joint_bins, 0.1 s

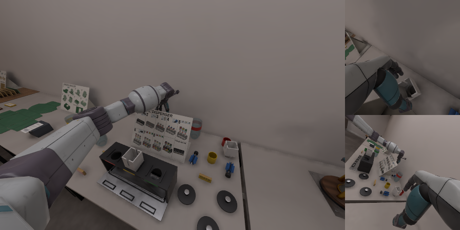R joints 126 91 -97 111 -51 57 130, 578 -421 364, 13 22 -97, 49 83 26, 60, tips 21 3 153, 21 112 154, 8 55 93. L joints 92 40 -66 67 47 -92 87, 894 407 151, -9 -19 -98, -41 -89 21, 85, tips 22 -5 153, 30 -111 155, 6 -111 155. Torso joints 480. Base. Camera 197 35 682, 76 33 -56, 39 -92 0

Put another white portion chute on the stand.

128 128 128 128 128 128 128 129 128 128 128 128 128 128 128 128 128 127 128 127 128 128 129 130 182 128 128 128 128 128 128 128 128 128 128 128 128 128
